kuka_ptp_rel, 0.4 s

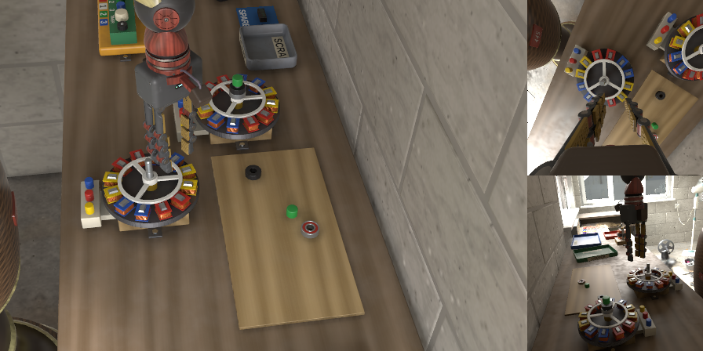R joints 7 2 40 105 0 32 -123, 474 -49 145, 0 0 -100, 89 45 0, 40. Torso joints 258. Camera 356 -916 984, 21 66 -72, 96 -26 4

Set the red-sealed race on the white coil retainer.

PTP_REL {A1 3.63, A2 11.86, A3 -2.44, A4 -12.83, A5 0.32, A6 3.07, A7 -11.12}
GRIP(40.2)
